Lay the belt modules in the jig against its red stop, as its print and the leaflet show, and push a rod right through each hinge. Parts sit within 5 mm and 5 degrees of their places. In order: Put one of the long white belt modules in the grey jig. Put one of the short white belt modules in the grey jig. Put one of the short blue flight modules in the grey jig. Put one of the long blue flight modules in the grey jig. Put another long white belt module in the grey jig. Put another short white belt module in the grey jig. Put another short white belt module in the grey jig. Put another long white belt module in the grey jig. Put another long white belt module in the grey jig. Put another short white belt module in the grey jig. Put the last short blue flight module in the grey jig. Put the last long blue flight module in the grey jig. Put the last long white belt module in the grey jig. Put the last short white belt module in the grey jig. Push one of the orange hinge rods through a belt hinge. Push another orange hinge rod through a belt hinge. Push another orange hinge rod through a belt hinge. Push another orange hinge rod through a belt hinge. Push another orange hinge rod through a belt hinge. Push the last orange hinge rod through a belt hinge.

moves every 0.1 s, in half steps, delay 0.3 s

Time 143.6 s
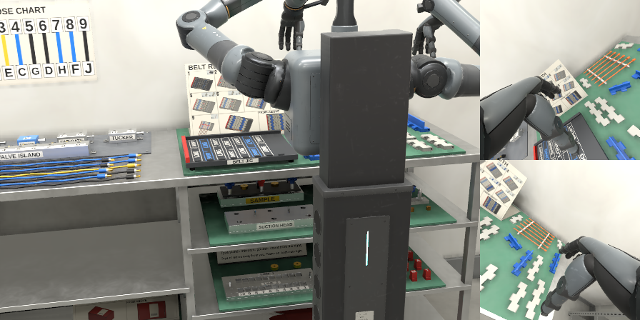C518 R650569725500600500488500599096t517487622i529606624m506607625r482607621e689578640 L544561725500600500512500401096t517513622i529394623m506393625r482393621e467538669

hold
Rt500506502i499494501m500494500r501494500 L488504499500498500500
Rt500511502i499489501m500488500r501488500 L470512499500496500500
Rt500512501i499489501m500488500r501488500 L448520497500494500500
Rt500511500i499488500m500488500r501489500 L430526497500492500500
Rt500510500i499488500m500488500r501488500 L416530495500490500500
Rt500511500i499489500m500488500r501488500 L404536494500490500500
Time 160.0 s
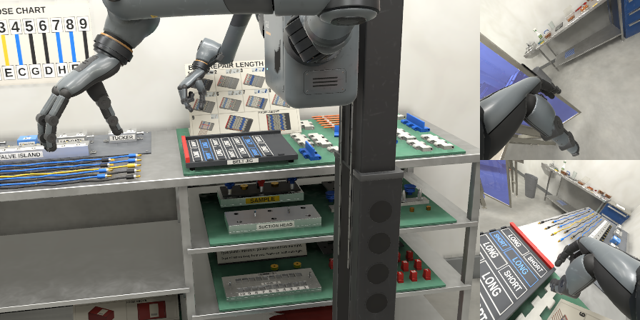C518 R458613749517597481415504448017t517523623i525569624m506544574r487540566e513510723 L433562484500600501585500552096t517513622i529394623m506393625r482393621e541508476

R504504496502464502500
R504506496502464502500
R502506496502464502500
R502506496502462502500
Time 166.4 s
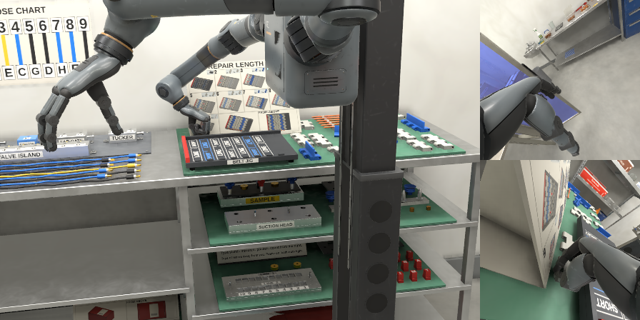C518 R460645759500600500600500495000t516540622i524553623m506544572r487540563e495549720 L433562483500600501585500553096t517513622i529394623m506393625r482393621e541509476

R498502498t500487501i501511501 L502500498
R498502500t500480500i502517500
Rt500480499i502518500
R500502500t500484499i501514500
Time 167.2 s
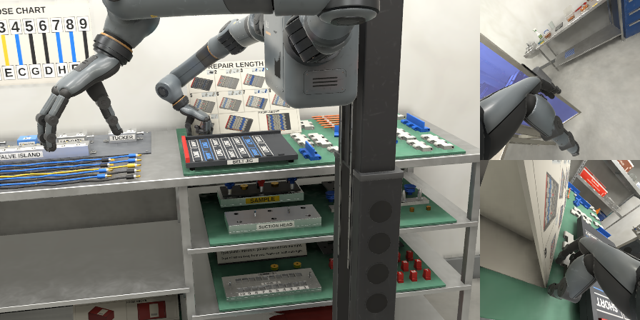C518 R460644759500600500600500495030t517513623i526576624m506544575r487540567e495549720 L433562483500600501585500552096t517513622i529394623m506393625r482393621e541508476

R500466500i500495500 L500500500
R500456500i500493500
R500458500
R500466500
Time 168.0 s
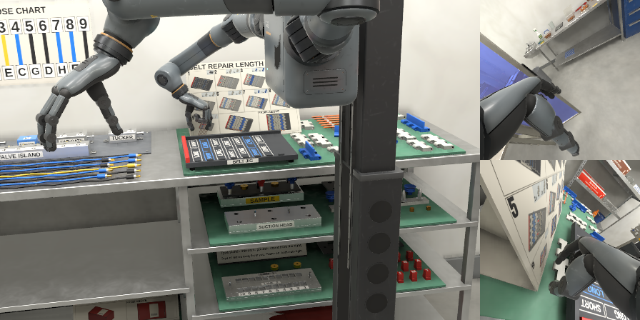C518 R460633759500600500600500495022t517520623i526573625m506544575r487540567e498541722 L433562483500600501585500552096t517513622i529394623m506393625r482393621e541508476

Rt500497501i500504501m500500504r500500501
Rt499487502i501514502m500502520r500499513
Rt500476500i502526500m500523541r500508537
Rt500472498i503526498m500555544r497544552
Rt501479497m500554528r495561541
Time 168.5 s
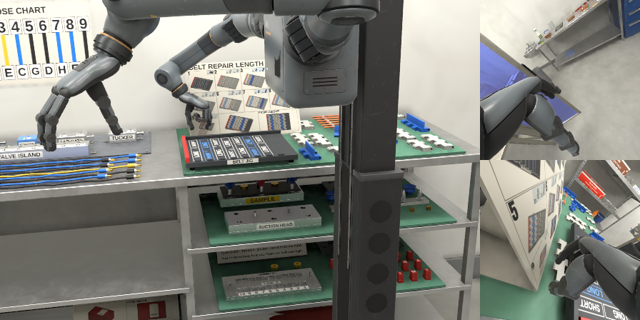C518 R460633759500600500600500495023t517519623i526574625m506544576r487540567e499540723 L433562484500600501585500552096t517513622i529394623m506393625r482393621e541508476

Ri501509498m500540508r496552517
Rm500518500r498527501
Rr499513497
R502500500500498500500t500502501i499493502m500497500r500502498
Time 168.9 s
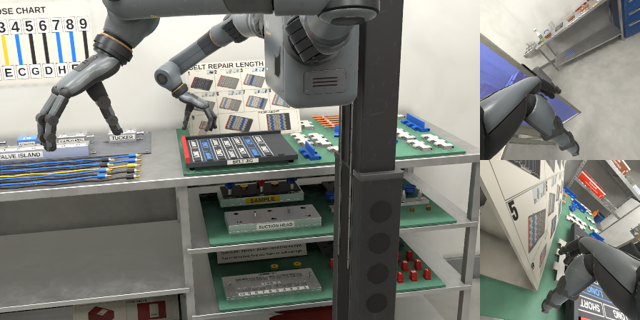C518 R460633759500600500600500495094t517489622i529603624m506595625r484587624e499540723 L433562484500600501585500552096t517513622i529394623m506393625r482393621e541508476

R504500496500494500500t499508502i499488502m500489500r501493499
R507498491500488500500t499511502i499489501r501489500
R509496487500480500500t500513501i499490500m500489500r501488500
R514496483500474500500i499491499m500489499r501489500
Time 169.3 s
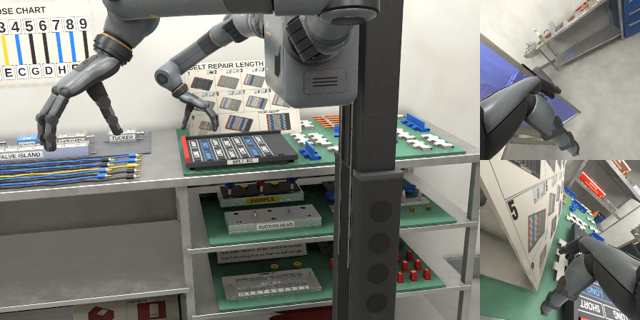C518 R460633759500600500600500496096t517488622i529602625m506603625r482603621e499540723 L433562483500600501585500552096t517513622i529394623m506393625r482393621e541508476

R516494482500470500500i499490500m500489500r501489500
R516494480500466500500t500505499i499490500m500489500r501494500
R518496480500464500500t500509499i500495500m500495500r500495500
R520496480500464500500t499507500i500501500m500499500r500496500
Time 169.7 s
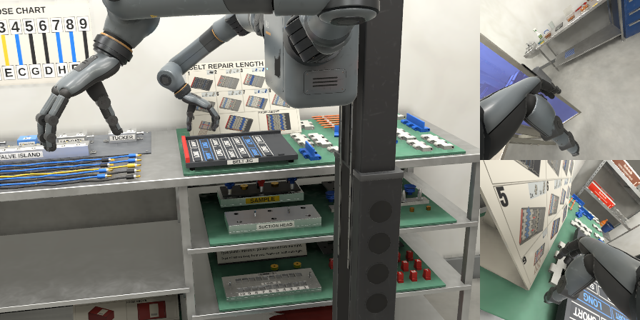C518 R463633756500600500599500512069t517503625i527588625m506588625r484588621e502535724 L433562484500600501585500552096t517513622i529394623m506393625r482393621e541508476

R520494484500466500500t500504500i500497500m500498500
R518494486500464498500i500498500m500498500
R515496489500464498500t500502500i500499500m500499500
R517496492500464500500t500510499i500496499m500497499
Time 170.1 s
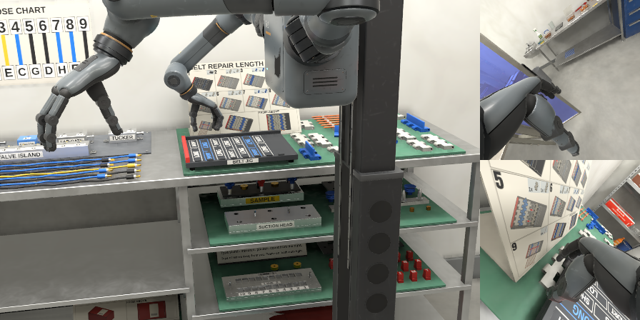C518 R467632752500600500592500538056t517510624i527582625m506582625r484581621e506526725 L433562484500600501585500552096t517513622i529394623m506393625r482393621e541508476

R517496494500466500500t500502500i500499500m500499500
R517494494500466500500t500504500i500498500m500499500
R516494498500464500500t500498500i500502500m500501500
R514496499500464500500m500501500
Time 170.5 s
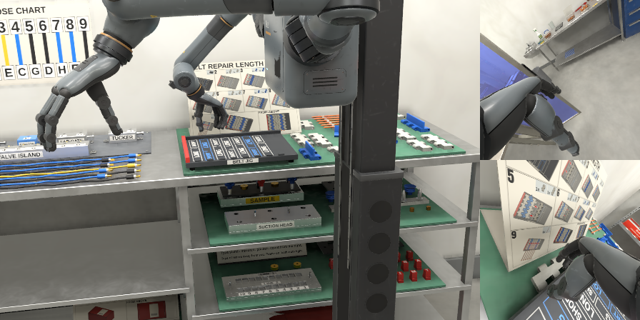C518 R470631750500600500578500562047t517515623i526578625m506579624r484580621e509519725 L433562484500600501585500552096t517513622i529394623m506393625r482393621e541508476

R514496501500464500500
R516496506500464498500
R515494508500464498500
R513494509500464500500
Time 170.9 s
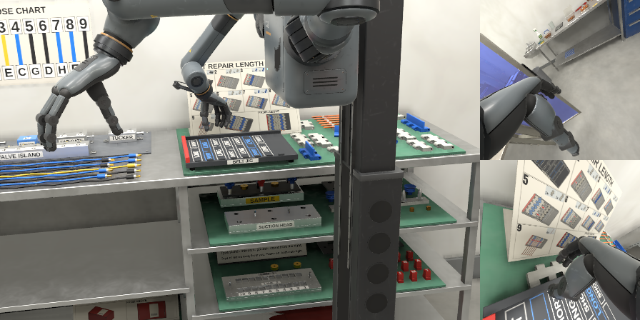C518 R473630749500600500562500579048t517515623i526579625m506579624r484580621e511512723 L433562483500600501585500552096t517513622i529394623m506393625r482393621e541508476

R515496512500464500500
R515496514500466500500
R515494514500466500500
R513496511500464500500
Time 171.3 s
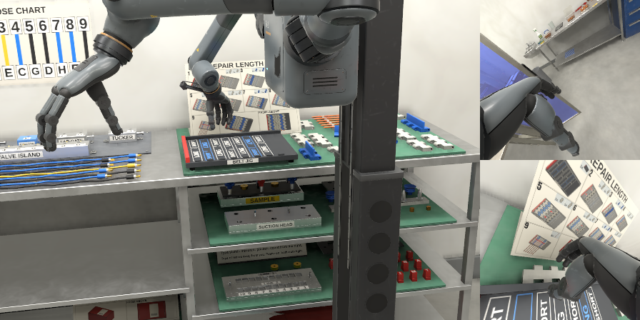C518 R476629750500600500538500593049t517514623i527580625m506580624r484580621e513506721 L433562484500600501585500552096t517513622i529394623m506393625r482393621e541508476

R513496511500464500500
R513496511500466500500
R511498509500470500500
R511502509500474500500
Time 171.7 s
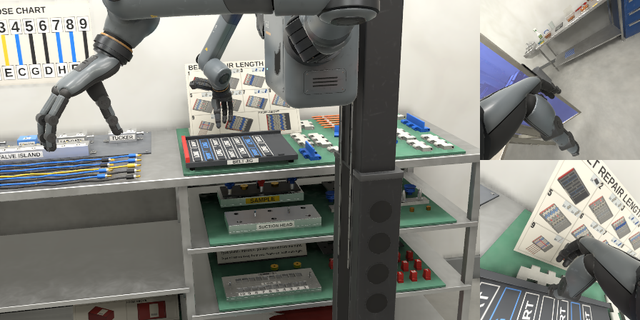C518 R480628753500600500508500600049t517514623i527580625m506580624r484580621e514501719 L433562483500600501585500552096t517513622i529394623m506393625r482393621e541508476

R507514507500482500500
R504522504500490500500
R502518502
R500506502502498500500
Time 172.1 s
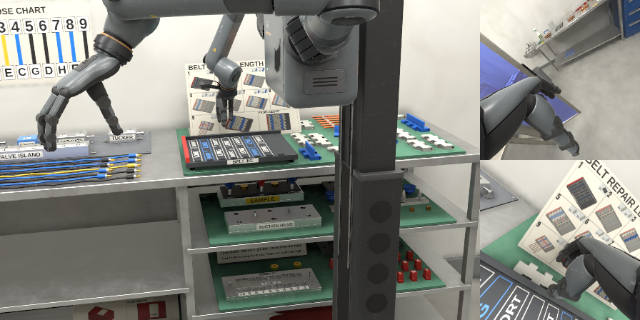C518 R482628756500600499486501599049t517514623i527580625m506580624r484580621e514498718 L433562483500600501585500552096t517513622i529394623m506393625r482393621e541508476

hold
hold
R504516496
R506536497
